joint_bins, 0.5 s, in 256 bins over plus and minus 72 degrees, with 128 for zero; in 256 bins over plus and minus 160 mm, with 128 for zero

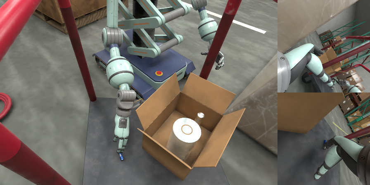R joints 10 16 19 62 -15 -47 21, 455 -559 196, -19 -20 -96, 79 -61 -3, 96, tips 15 -12 123, 24 106 124, 6 106 125, -10 40 66. L joints 15 25 -43 52 -13 59 135, 466 106 338, -11 -98 17, -99 11 3, 96, tips 15 12 123, 21 -106 124, 4 -106 125, -13 -107 122. Torso joints 21. Camera 777 -740 935, -49 45 -75, 66 75 1

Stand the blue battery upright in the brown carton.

126 127 129 134 127 122 129 255 128 128 128 128 128 128 128 128 128 128 128 128 128 128 128 128 128 128 128 255 128 128 128 128 128 128 128 128 128 128 128 128 128
